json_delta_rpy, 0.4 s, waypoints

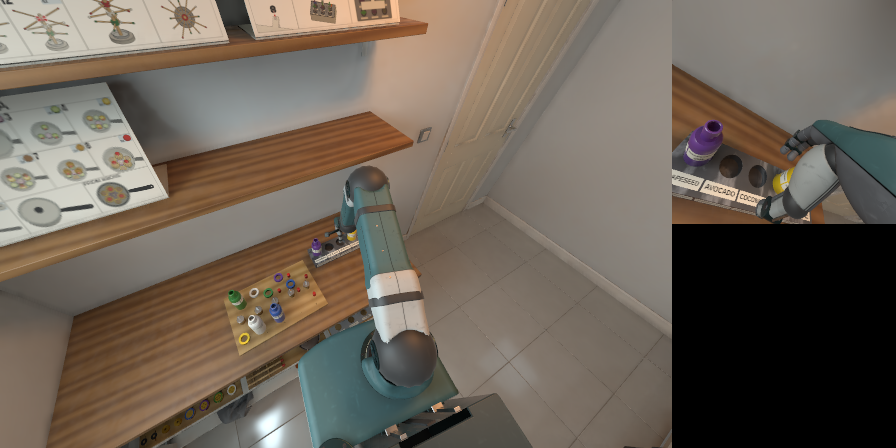R 648 -88 190, 0 0 -100, 99 -17 0, 68, tips 15 6 124, 21 89 126, 4 88 125. Base. Camera 13 148 1059, 61 -21 -76, -33 -94 0

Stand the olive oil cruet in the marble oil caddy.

{"arm": {"position": {"x": -82.0, "y": 130.1, "z": -2.4}, "rotation": {"roll": 0.0, "pitch": 0.2, "yaw": 12.9}, "thumb": {"thumb_x": 0.0, "thumb_y": 0.1, "thumb_z": 0.0}, "index": {"index_x": -0.1, "index_y": -0.6, "index_z": -0.4}, "middle": {"middle_x": 0.1, "middle_y": -0.7, "middle_z": 0.0}}, "base": {"forward": 0.2, "left": 0.0, "turn_left": 0.0}}
